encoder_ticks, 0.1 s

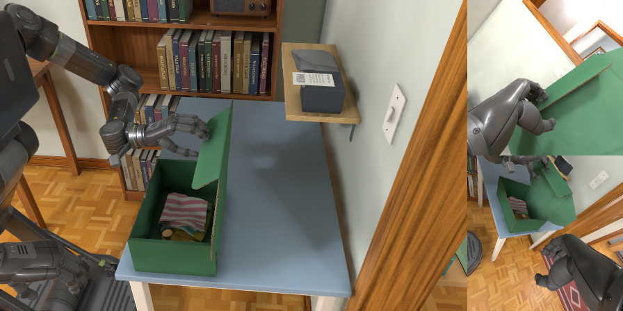R joints 43 106 -58 124 110 -38 -29, 314 -379 1035, 0 0 -100, 77 64 0, 44, tips 15 17 124, 21 76 125, 4 76 125, -13 77 121, -28 79 110. L joints 44 25 -80 109 -52 -79 90, 515 32 1048, 89 0 -46, -46 0 -89, 44, tips 15 -17 124, 21 -76 125, 4 -76 125, -12 -78 121, -27 -79 109. Torso joints 380. Base. Camera 653 -725 1623, -5 78 -62, 100 8 1
2541,3250,1389,3460,3296,1612,1719,44,15,17,124,21,76,125,4,76,125,-13,77,121,-28,79,110,2552,2333,1134,3292,1459,1145,3068,44,15,-17,124,21,-76,125,4,-76,125,-12,-78,121,-27,-79,109,380,0,0,2048

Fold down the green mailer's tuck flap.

2541,3250,1389,3460,3296,1612,1719,44,15,17,124,21,76,125,4,76,125,-13,77,121,-28,79,110,2551,2334,1137,3301,1468,1140,3058,41,15,-16,124,21,-77,125,4,-70,124,-13,-79,121,-27,-79,109,380,0,0,2048
